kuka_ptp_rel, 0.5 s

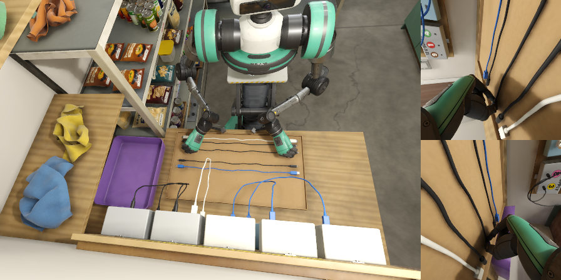R joints -13 31 -17 127 -32 -85 17, 364 -340 17, -5 -71 -70, 100 -6 0, 0, tips 15 37 124, 16 59 125, 6 44 72, -10 40 64, -22 39 57. L joints 3 15 -44 116 -46 -100 21, 372 171 17, -1 71 -71, -100 -3 -1, 0, tips 15 -35 124, 16 -57 126, 7 -44 71, -10 -40 63, -21 -39 57. Torso joints 296. Base. Camera 770 -41 1034, -40 -16 -90, -9 99 -14

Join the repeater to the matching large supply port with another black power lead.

R: PTP_REL {A1 7.11, A2 -1.05, A3 1.61, A4 1.52, A5 5.31, A6 -6.05, A7 -8.14}
R: SET_thumb({thumb_x -1.6, thumb_y -6.1, thumb_z 2.1})
R: SET_index({index_x -1.7, index_y 6.8, index_z 1.9})
R: SET_middle({middle_x 0.1, middle_y 0.4, middle_z -4.6})
R: SET_ring({ring_x 0.1, ring_y 0.9, ring_z -3.6})
R: SET_little({little_x -0.5, little_y 1.8, little_z -3.6})
L: PTP_REL {A1 5.18, A2 -2.96, A3 3.00, A4 1.17, A5 3.06, A6 -3.86, A7 -7.75}
L: GRIP(0.2)
L: SET_thumb({thumb_x 0.0, thumb_y 5.2, thumb_z 2.0})
L: SET_index({index_x -1.5, index_y -5.4, index_z 1.4})
L: SET_middle({middle_x 0.0, middle_y -0.1, middle_z -3.9})
L: SET_ring({ring_x -0.9, ring_y -0.9, ring_z -3.4})
L: SET_little({little_x -0.4, little_y -0.8, little_z -3.2})
